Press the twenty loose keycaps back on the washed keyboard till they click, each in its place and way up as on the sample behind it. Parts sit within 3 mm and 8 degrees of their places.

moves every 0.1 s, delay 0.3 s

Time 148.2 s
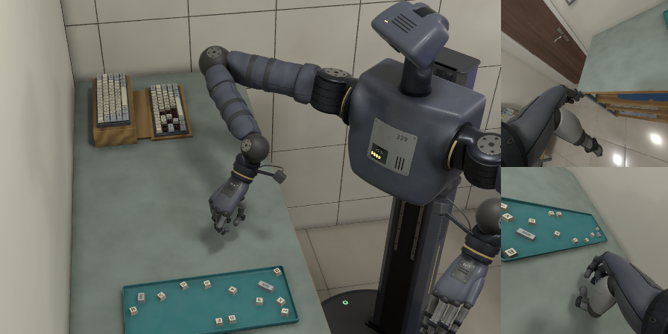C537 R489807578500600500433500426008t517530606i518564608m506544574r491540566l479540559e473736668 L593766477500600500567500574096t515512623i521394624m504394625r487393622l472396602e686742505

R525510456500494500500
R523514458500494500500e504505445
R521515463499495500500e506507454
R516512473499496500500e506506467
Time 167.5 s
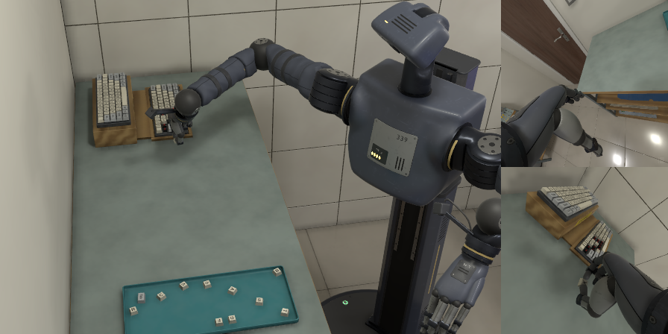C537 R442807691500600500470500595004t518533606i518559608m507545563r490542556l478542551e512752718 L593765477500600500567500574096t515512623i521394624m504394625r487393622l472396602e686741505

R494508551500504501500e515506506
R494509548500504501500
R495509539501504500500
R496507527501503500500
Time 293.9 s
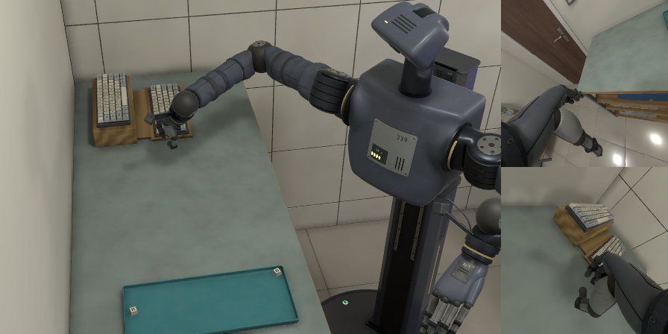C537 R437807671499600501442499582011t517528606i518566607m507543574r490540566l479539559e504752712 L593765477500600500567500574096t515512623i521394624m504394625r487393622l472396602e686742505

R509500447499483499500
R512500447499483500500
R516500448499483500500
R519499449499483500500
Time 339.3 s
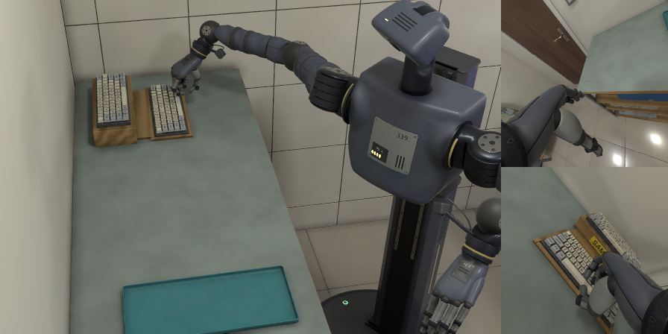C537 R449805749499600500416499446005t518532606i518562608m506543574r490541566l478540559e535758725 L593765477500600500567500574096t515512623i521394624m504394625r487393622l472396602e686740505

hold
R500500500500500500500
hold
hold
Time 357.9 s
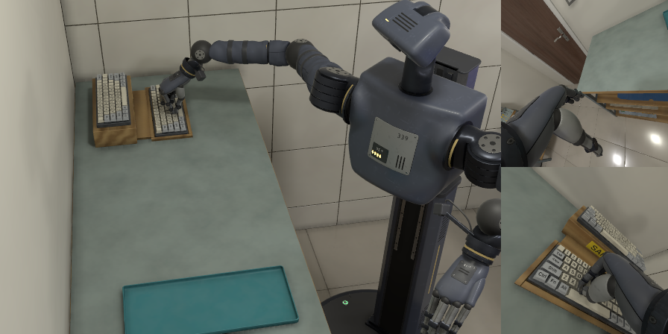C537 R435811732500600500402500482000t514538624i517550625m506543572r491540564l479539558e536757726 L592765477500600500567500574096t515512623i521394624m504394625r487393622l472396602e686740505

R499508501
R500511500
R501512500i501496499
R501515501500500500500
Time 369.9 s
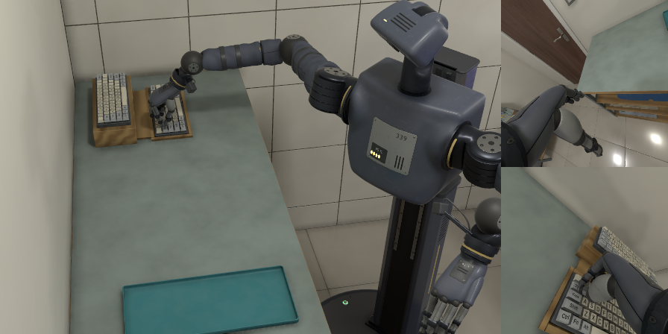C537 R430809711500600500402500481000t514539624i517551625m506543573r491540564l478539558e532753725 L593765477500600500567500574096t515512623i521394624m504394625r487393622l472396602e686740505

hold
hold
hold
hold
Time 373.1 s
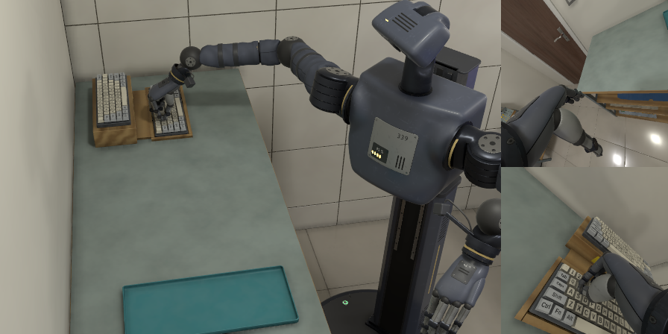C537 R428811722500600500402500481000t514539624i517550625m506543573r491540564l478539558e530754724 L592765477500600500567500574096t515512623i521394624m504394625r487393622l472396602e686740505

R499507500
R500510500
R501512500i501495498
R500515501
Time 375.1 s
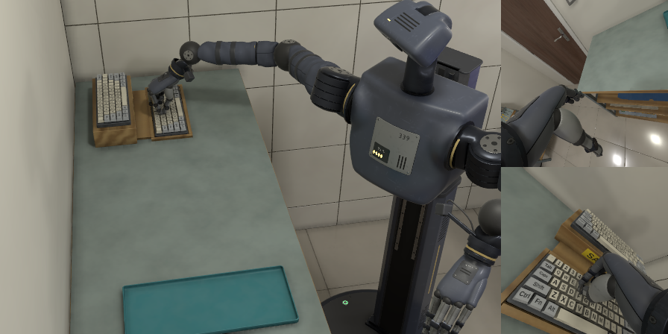C537 R426812730498600500402498481000t513539624i517550625m506543573r491540564l478539558e527757723 L594766477499600500568500574096t515512623i521394624m504394625r487393622l472396602e686740505

R498493510
R498495516i500499500
R499498511
R499503503
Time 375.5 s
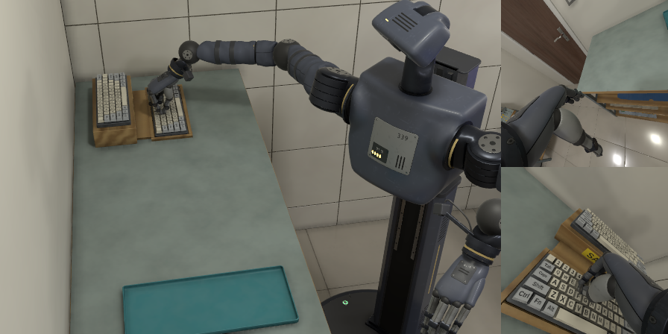C537 R426810732500600500402500481000t514538624i517550625m506543573r491540564l478539558e526756723 L592765477500600500567500574096t515512623i521394624m504394625r487393622l472396602e686740505

R499508501
R499511500
R501512500i500495498
R501515501
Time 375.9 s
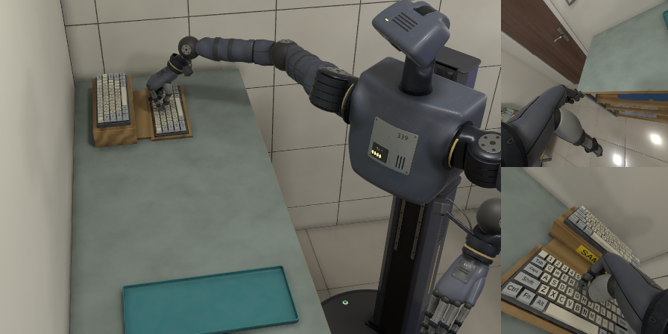C537 R425811735500600500402500481000t514539624i517551626m506543573r491540564l478539558e525756722 L593765477500600500567500574096t515512623i521394624m504394625r487393622l472396602e686740505

R500515502
R500513502
R500504502
R500495502
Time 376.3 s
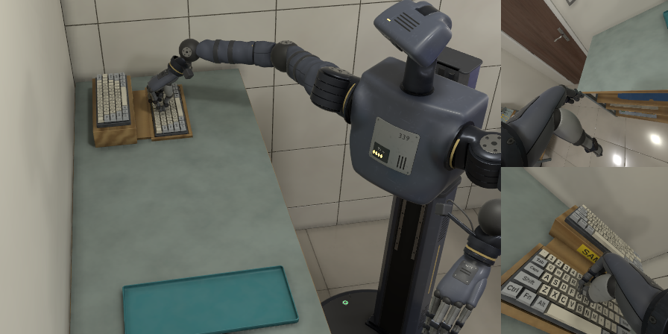C537 R425812735498600500402498481000t513539624i517550625m506543573r491540564l478539558e524757722 L594766477499600500568500574096t515512623i521394624m504394625r487393622l472396602e686740505

R500492502
R501492500i500499500
hold
hold
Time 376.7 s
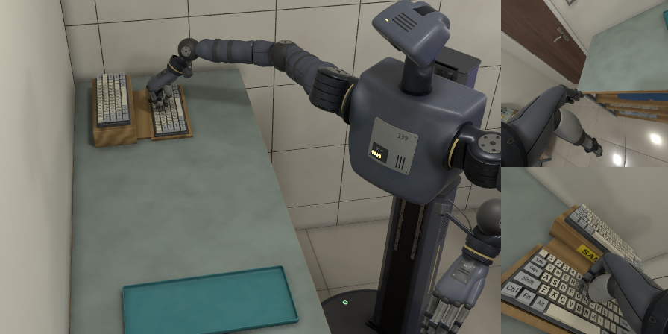C537 R425811735500600500402500481000t514538624i517550625m506543573r491540564l478539558e525756723 L592765477500600500567500574096t515512623i521394624m504394625r487393622l472396602e686740505

hold
hold
hold
hold
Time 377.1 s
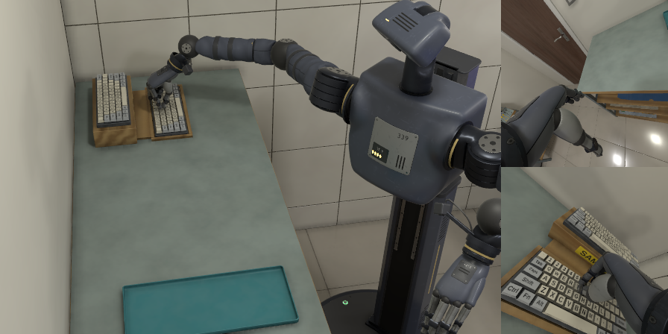C537 R425809735500600500402500481000t514539624i517551625m506543573r491540564l478539558e525755723 L593765477500600500567500574096t515512623i521394624m504394625r487393622l472396602e686740505

hold
hold
R505499504500497500500
R512498508500494500500
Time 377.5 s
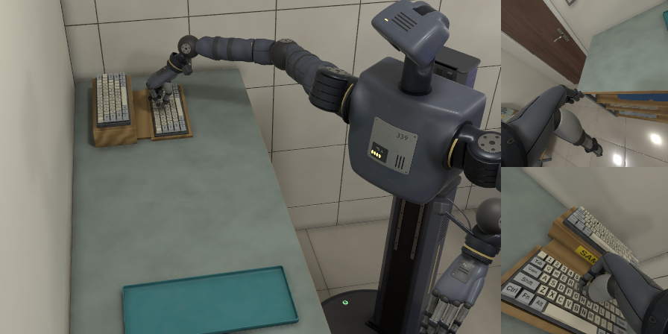C537 R425809735500600500402500481000t514539624i517551625m506543573r491540564l478539558e525755723 L593765477500600500567500574096t515512623i521394624m504394625r487393622l472396602e686740505

R522496514500490500500
R529494518500487500500
R534493522500485500500
R535493523499483500500
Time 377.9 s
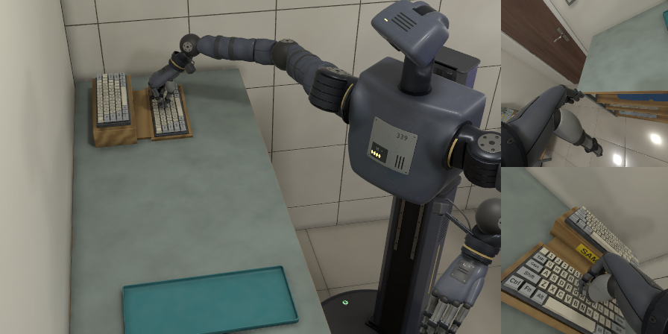C537 R429808738500600500403500475000t514539624i517551625m506543573r491540564l478539558e528756723 L592765477500600500567500574096t515512623i521394624m504394625r487393622l472396602e686740505

R534494521499484500500
R530495519500486499500
R523496515500489499500
R514497509500493500500
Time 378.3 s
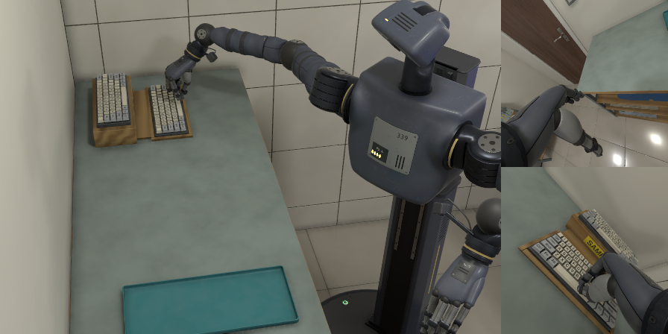C537 R446805748499600499413499451000t514539624i517551625m506543573r491540564l478539558e534757725 L593765477500600500567500574096t515512623i521394624m504394625r487393622l472396602e686740505

R507499504500496500500
hold
R500500500
hold
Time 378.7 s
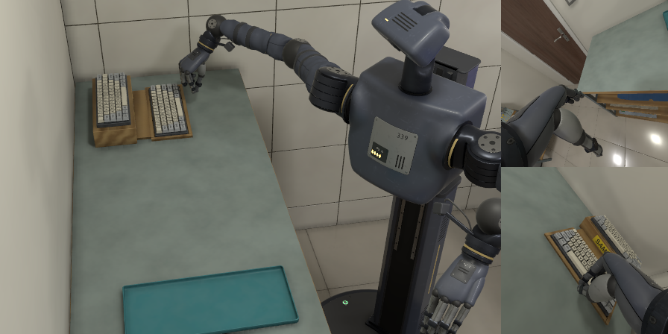C537 R453804753499600500419499441000t514539624i517551625m506543573r491540564l478539558e534756725 L593765477500600500567500574096t515512623i521394624m504394625r487393622l472396602e686740505

hold
R494502490501505499500
R487504479501510499500
R486505475500512500500
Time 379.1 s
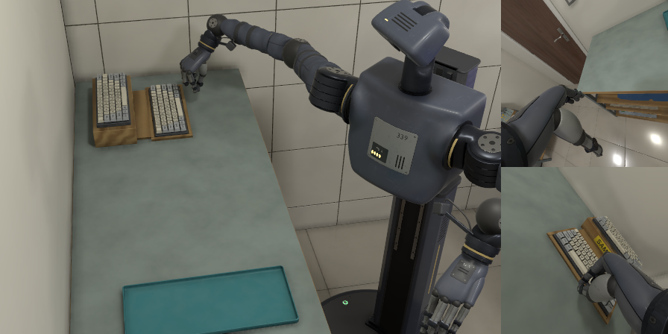C537 R453804753500600499420499440000t514539624i517551625m506543573r491540564l478539558e534756725 L593765477500600500567500574096t515512623i521394624m504394625r487393622l472396602e686740505

R486505476500512501500
R486506477500512500500
R486506476500512500500
R486505476500512500500
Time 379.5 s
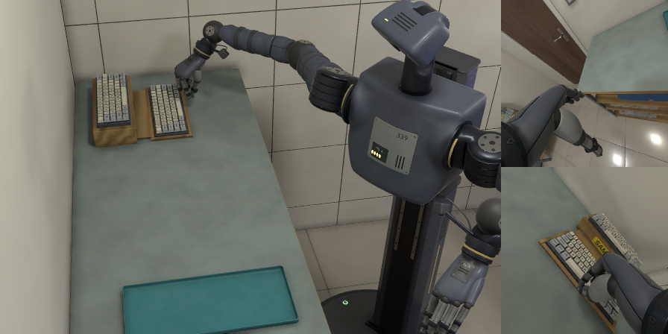C537 R447806743500600500411500455000t514539624i517551625m506543573r491540564l478539558e539758726 L593765477500600500567500574096t515512623i521394624m504394625r487393622l472396602e686740505

R486505476500512500500
R486505476500511501500
R487505478500511501500
R492505486500507500500
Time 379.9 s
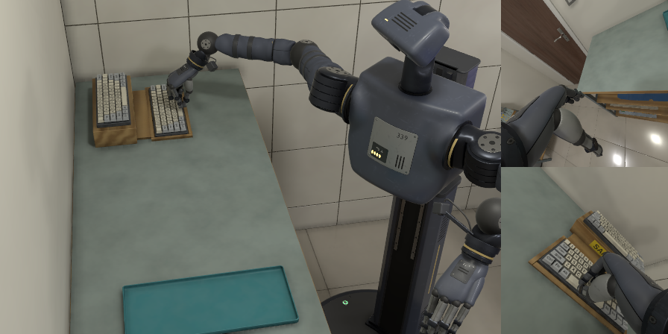C537 R440809731501600500404501474000t514539624i517551625m506543573r491540564l478539558e540757726 L593765477500600500567500574096t515512623i521394624m504394625r487393622l472396602e686740505

R497505495
R500507500
R500510501
R501514501
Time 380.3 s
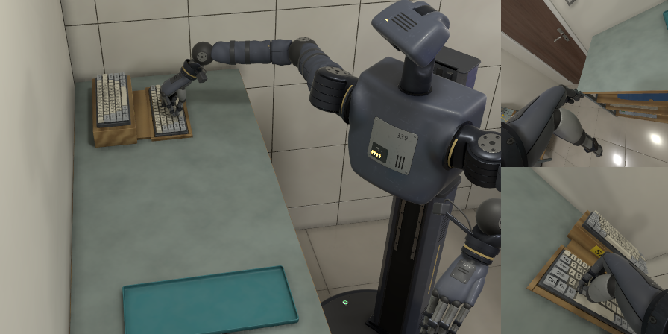C537 R437811726501600500402501482000t514539624i517551625m506543573r491540564l478539558e539756726 L593765477500600500567500574096t515512623i521394624m504394625r487393622l472396602e686740505

R500518501
R500519502i501495499
R500517502
R500506502
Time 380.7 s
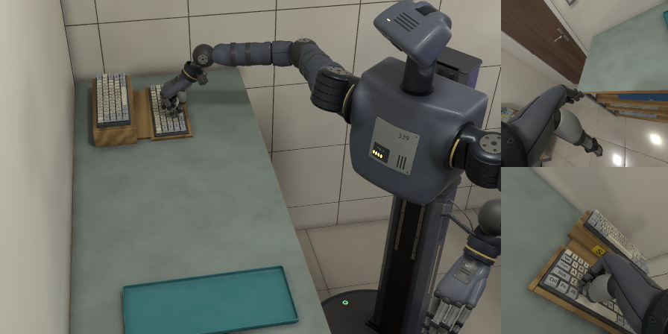C537 R437812726499600500402499482000t514539624i517550625m506543573r491540564l478539558e538757726 L594766477499600500568500574096t515512623i521394624m504394625r487393622l472396602e686740505

R500496502
R500493502
R502492501i500499500
R502494499
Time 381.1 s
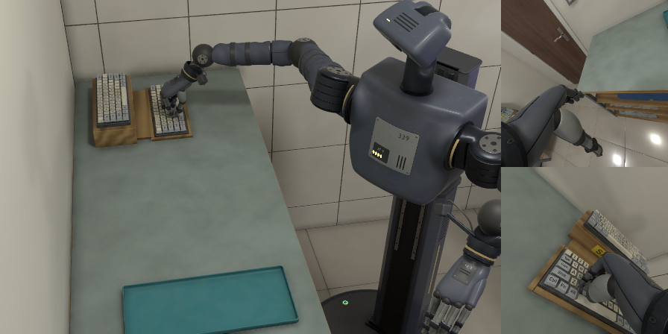C537 R437811726501600501402501481000t514538624i517550625m506543573r491540564l478539558e539756726 L592766477500600500567500574096t515512623i521394624m504394625r487393622l472396602e686740505

hold
R499501500
hold
hold
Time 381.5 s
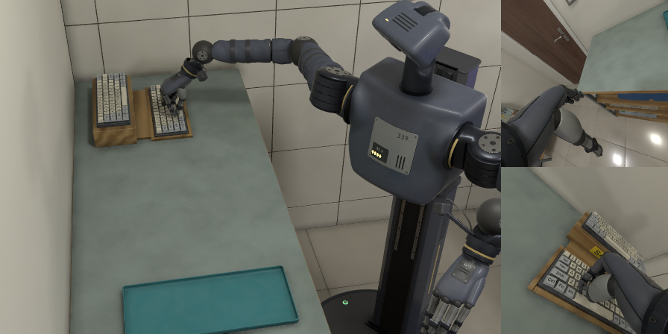C537 R437809726500600500402500481000t514539624i517551625m506543573r491540564l478539558e539755726 L593765477500600500567500574096t515512623i521394624m504394625r487393622l472396602e686740505

hold
hold
hold
R503499506500497500500
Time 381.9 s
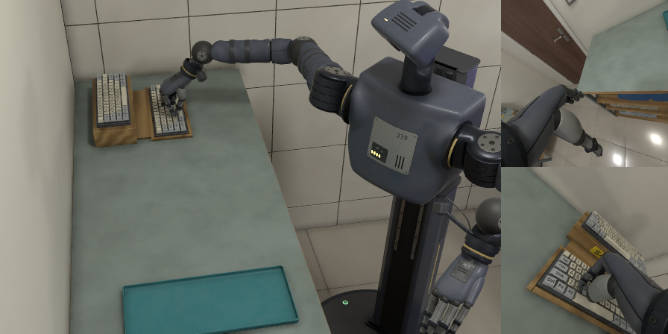C537 R437809726500600500402501481000t514539624i517551625m506543573r491540564l478539558e539755726 L593765477500600500567500574096t515512623i521394624m504394625r487393622l472396602e686740505

R507497513500494500500
R513495521500490500500
R517494528500487500500
R520494533500485500500
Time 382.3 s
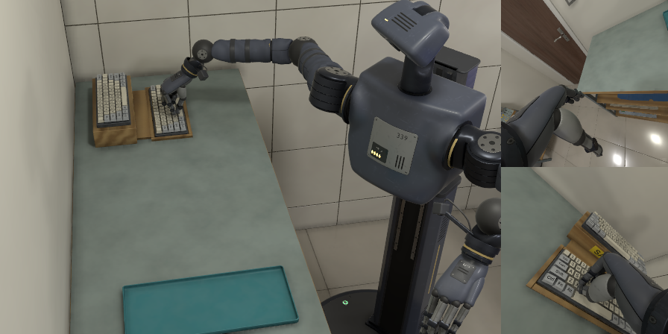C537 R439809729500600500403501477000t514539624i517551625m506543573r491540564l478539558e540756726 L592765477500600500567500574096t515512623i521394624m504394625r487393622l472396602e686740505

R520494534500483500500
R519494532500484500500
R517494529500485500500
R513495522500489499500
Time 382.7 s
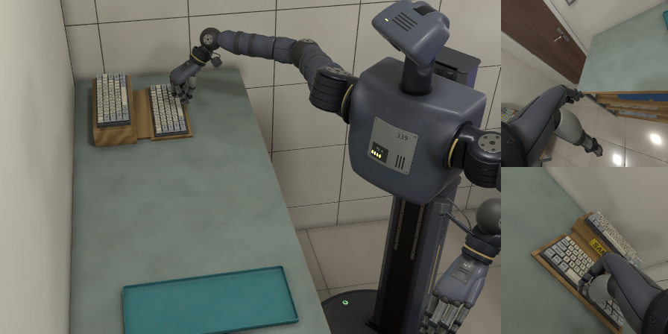C537 R447806743500600500410500456000t514539624i517551625m506543573r491540564l478539558e540757726 L593765477500600500567500574096t515512623i521394624m504394625r487393622l472396602e686740505

R509497514500493499500
R504498506
R501499502501499500500
hold
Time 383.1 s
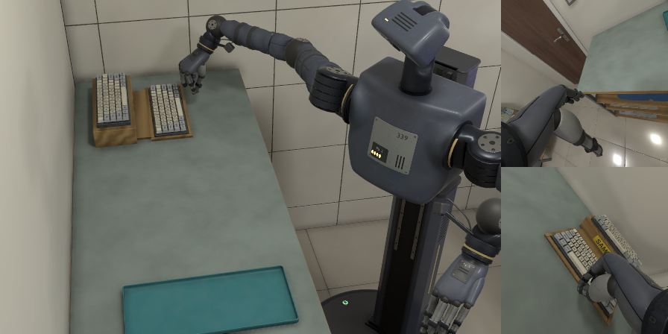C537 R453804752500600500419500441000t514539624i517551625m506543573r491540564l478539558e535756725 L593765477500600500567500574096t515512623i521394624m504394625r487393622l472396602e686740505

hold
hold
R504494501499500500500t500498501i499503501
R509487502t500478503i498524503l500500501
R515478503t500460501i497541502m500500501r500500501l500500502
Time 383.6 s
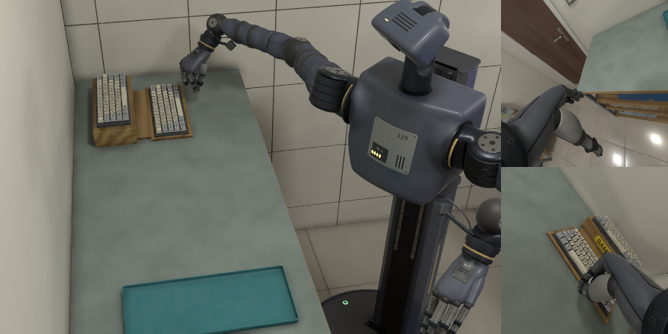C537 R453804753500600501419501441000t514539624i517551625m506543573r491540564l478539558e535755725 L593765477500600500567500574096t515512623i521394624m504394625r487393622l472396602e686740505

R518471503t501455497i499549497m500500502r500500502
R519468503
R518470503
R514477503
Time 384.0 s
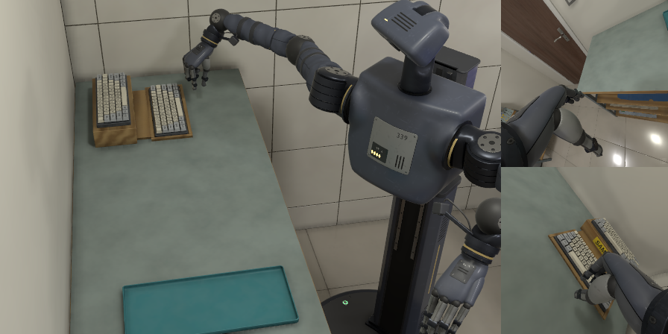C537 R458796754500600500420500441037t514510627i514580629m506543573r491540565l478539559e540752727 L593765477500600500567500574096t515512623i521394624m504394625r487393622l472396602e686740505

R509485502
R505493501
hold
hold
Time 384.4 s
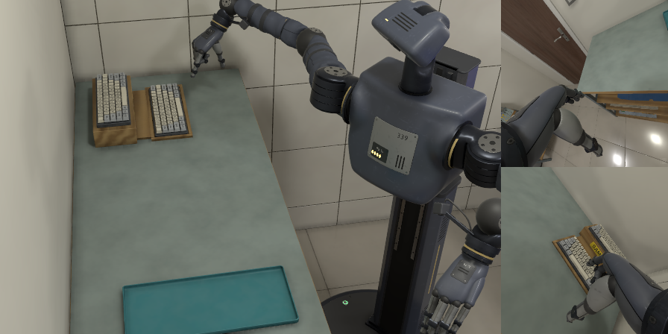C537 R465785755500600500419500441071t515488623i515606624m506543575r491540566l478539560e545748728 L593765477500600500567500574096t515512623i521394624m504394625r487393622l472396602e686740505

hold
hold
hold
hold
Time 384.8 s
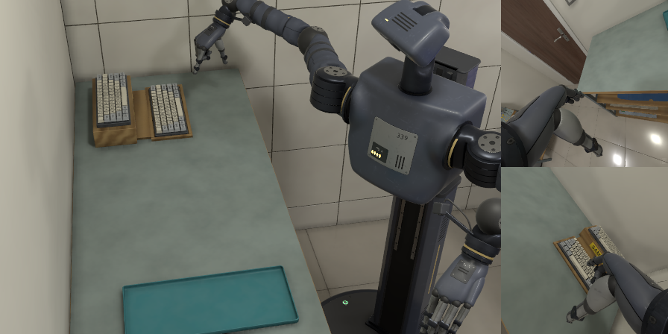C537 R465784755500600500419500441071t515488623i515606624m506543575r491540566l478539560e546748728 L593765477500600500567500574096t515512623i521394624m504394625r487393622l472396602e686740505

hold
hold
hold
hold
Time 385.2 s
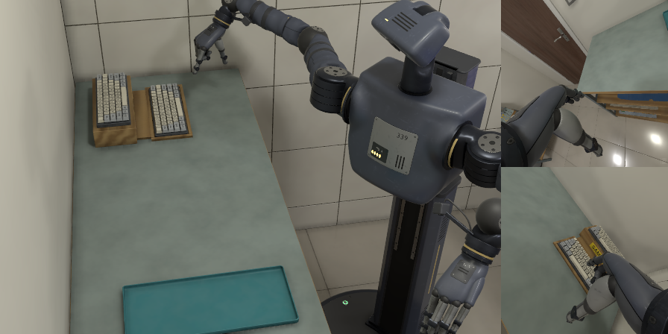C537 R465784755500600500419500441071t515488623i515606624m506543575r491540566l478539560e546748728 L593765477500600500567500574096t515512623i521394624m504394625r487393622l472396602e686740505

hold
hold
hold
hold
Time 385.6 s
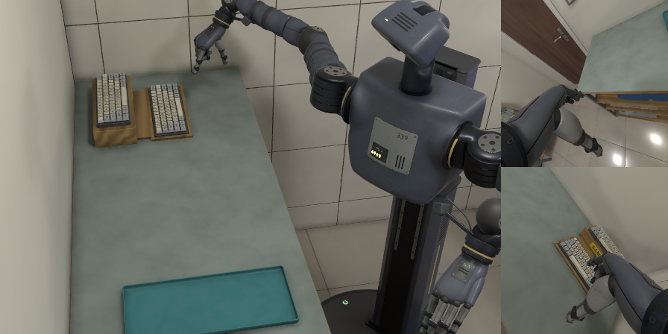C537 R465784755500600500419500441071t515488623i515606624m506543575r491540566l478539560e546748728 L593765477500600500567500574096t515512623i521394624m504394625r487393622l472396602e686740505

done
